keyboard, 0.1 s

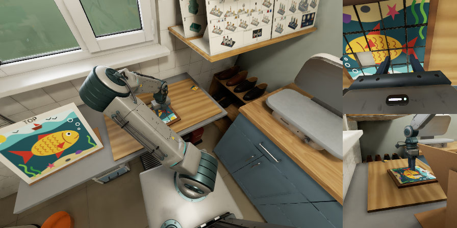R -63 650 513, 0 100 0, 86 0 51, 55. Camera 1538, 0 79 61, 100 0 0

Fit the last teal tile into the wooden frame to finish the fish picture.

> d11 r4 w12 e3
